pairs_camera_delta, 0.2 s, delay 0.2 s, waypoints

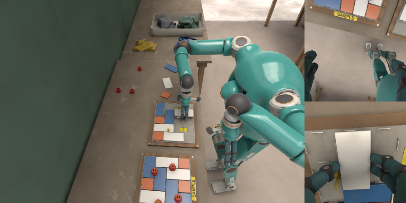R 194 62 1244, 5 69 72, -10 72 -69, 50, tips 0 -35 145, 12 33 147, -12 33 146. L 277 172 802, 5 69 72, -9 -71 69, 126, tips 0 75 145, 12 -74 147, -12 -74 147. Base. Camera 995, -5 -69 -72

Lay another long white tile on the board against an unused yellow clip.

R: position x=-1 y=+1 z=+7 rotation rx=+0.0 ry=-0.1 rz=+0.1 grip=-14 thumb thumb_x=+0 thumb_y=+9 thumb_z=-2 index index_x=+0 index_y=-7 index_z=-1 middle middle_x=+0 middle_y=-7 middle_z=-1 | L: position x=+0 y=-1 z=+0 | base forward=+0 left=+0 turn_left=+0.0
